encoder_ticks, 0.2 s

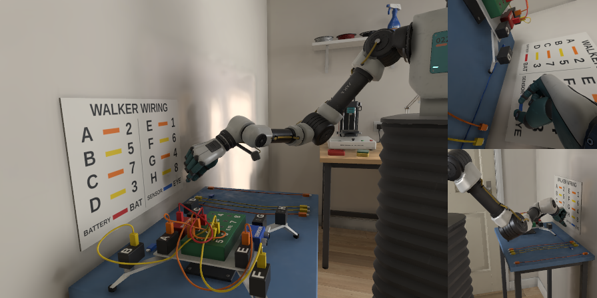R joints 15 33 79 12 -39 -24, 560 -539 106, 29 -57 -77, 95 27 15, 5, tips 15 32 124, 16 61 126, 7 43 74, -10 40 66, -21 39 59. Torso joints 399. Base. Camera 1026 111 324, -67 -72 -16, -73 69 -4
2223,2418,2947,2183,1602,1773,5,15,32,124,16,61,126,7,43,74,-10,40,66,-21,39,59,399,0,0,2048

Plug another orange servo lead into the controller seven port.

2171,2442,2952,2205,1649,1683,5,16,32,124,16,61,126,7,43,74,-10,40,65,-21,40,59,399,0,0,2048
